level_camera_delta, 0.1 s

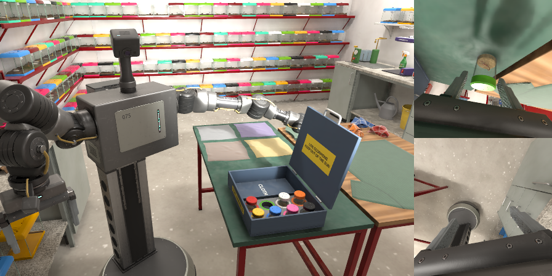R -355 445 470, 0 100 0, -73 0 -68, 110. L 574 746 1195, 25 79 -56, 91 0 41, 63. Base. Camera 799, 0 42 91, 100 0 0

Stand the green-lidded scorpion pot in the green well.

R500500500 L500504497500500500500 B500500500
